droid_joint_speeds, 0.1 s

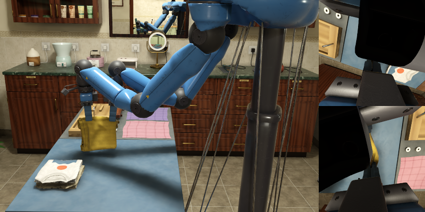R joints -29 24 98 -1 -116 0, 515 24 167, 11 4 -99, 48 -88 1, 4. L joints -13 36 81 5 -116 -135, 606 72 174, -1 -8 -100, -49 87 -6, 6. Torso joints 700. Base. Camera -102 1226 644, 30 -91 -30, -95 -32 2

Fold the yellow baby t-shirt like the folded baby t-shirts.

[0.02, 0.00, 0.01, 0.00, 0.00, -0.02, 1.00, 0.00, 0.01, -0.02, 0.00, 0.01, 0.00, 0.93, 0.012, 0.000, 0.000, 0.00]
